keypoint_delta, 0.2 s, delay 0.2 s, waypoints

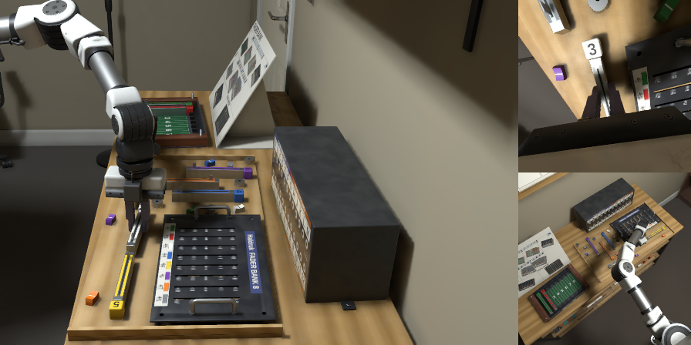R -214 629 1003, 0 100 0, 100 0 0, 15. Base. Camera 1462, 2 45 89, 100 -5 0

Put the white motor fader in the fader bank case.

R500440540515500500485500500
